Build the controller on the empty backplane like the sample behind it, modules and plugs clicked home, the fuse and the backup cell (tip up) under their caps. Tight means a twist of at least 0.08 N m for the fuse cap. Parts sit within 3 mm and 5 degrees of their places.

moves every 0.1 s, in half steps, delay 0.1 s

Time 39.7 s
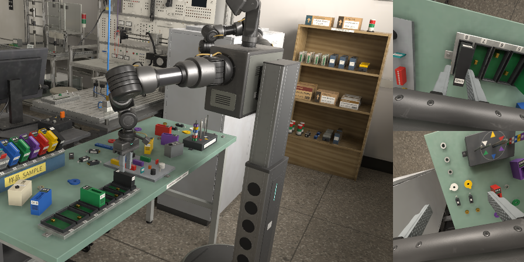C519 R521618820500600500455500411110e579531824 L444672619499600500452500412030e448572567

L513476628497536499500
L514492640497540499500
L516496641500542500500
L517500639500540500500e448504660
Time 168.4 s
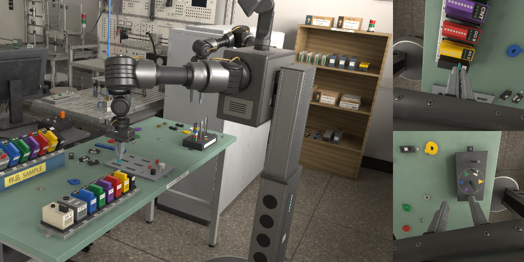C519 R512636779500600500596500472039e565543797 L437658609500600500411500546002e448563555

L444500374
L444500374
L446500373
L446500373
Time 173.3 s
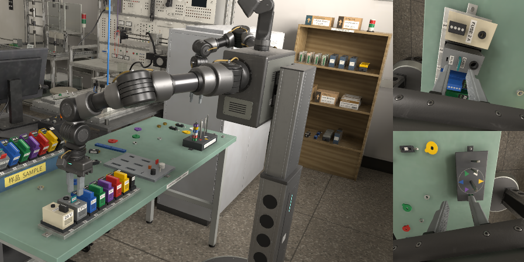C519 R512636778500600500596500472039e565544797 L413667555500600501411499545032e463568534

L557492630e473490527
L559498634
L558500632
L561500633
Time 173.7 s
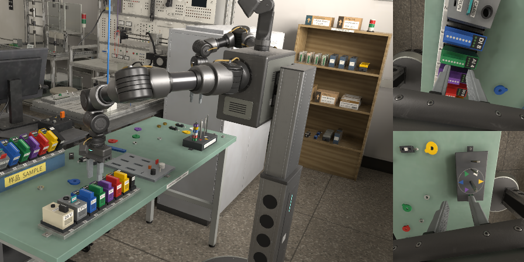C519 R512636779500600500596500472039e565544797 L425664580499600500411499546032e459566539

L560500631e446500581
L561500633e442500598
L561500633e445500607
L561500633
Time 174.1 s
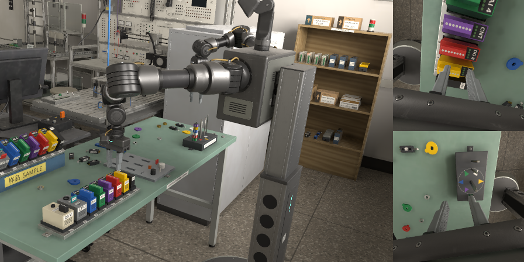C519 R512636778500600500596500472039e565544797 L437664607499600500411499546032e449567554

L559500629
L560500631
L560500631
L558498632e486504651
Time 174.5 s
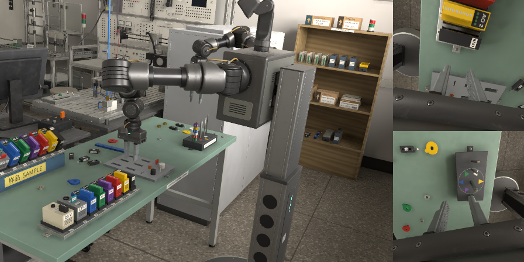C519 R512636778500600500596500472039e565544797 L449664633500600500411499546032e440569580

L560500631
L560504631
L558510627
L552522617
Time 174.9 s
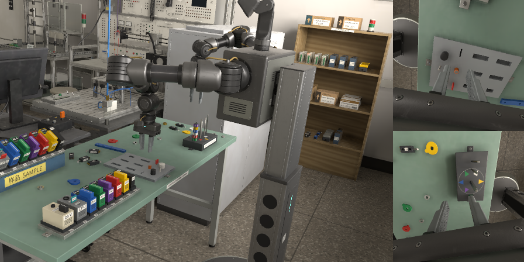C519 R512636779500600500596500472039e565544797 L460664657500600500411500546032e439570610

L543536597e532530608
L531552565
L516558537
L506542513
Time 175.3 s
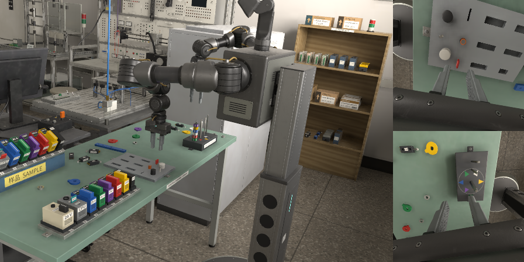C519 R512636779500600500596500472039e565544797 L470671680500600500411500546032e445576632

hold
hold
hold
hold
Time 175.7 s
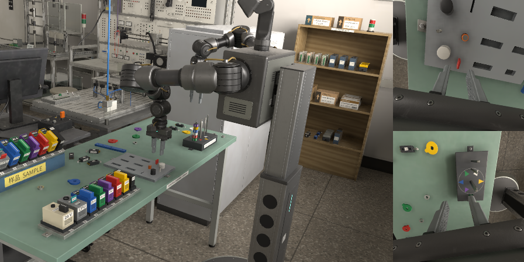C519 R512636778500600500596500472039e565544797 L471677682500600500411500546032e446581634

L500524500
L500548500500500500488
L499558498
L499548498
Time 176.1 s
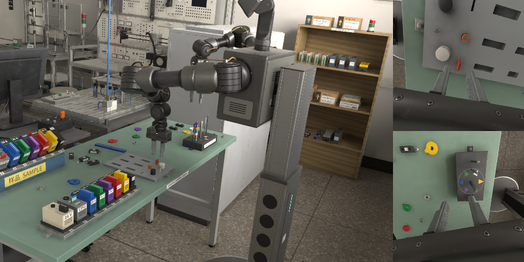C519 R512636779500600500596500472039e565544797 L471680682500600500411500546032e447584634

L500530500
hold
hold
L502500499500500500480
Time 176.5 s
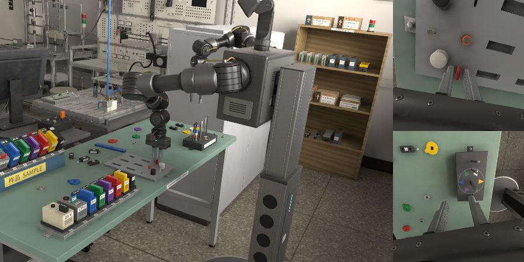C519 R512636779500600500596500472039e565544797 L471688682500600500411500546020e448589634

hold
hold
hold
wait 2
L500474500
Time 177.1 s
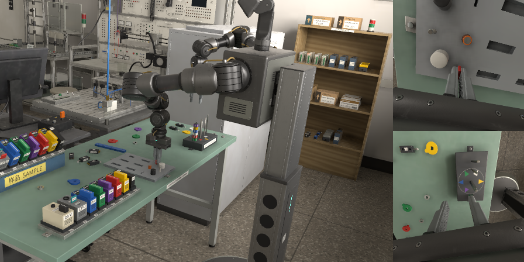C519 R512636779500600500596500472039e565544797 L471688682500600500411500546005e448589634

L500446500e489456500
L500414500
L498398496
L490394476e481410476
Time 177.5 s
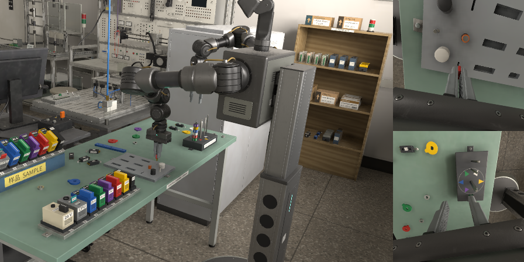C519 R512636779500600500596500472039e565544797 L471679682500600501411499546005e446582634

L479406448e475404454
L466434412e471424414
L456460386
L449484369
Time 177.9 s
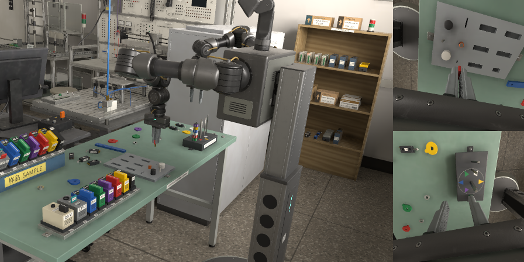C519 R512636779500600500596500472039e565543797 L468661675499600501411499546005e441564624

L447494366
L448500368
L449500369e509494352
L449500369e521492353
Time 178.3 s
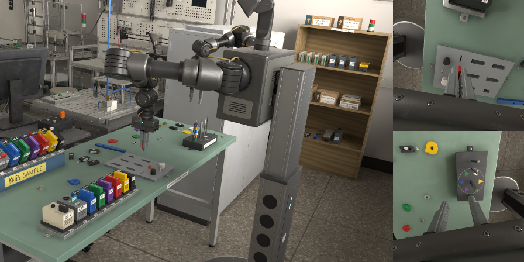C519 R512636778500600500596500472039e565543797 L458658650500600501411500546005e438562595

L448500368e532492355
L448498368
L448500368
L448500368
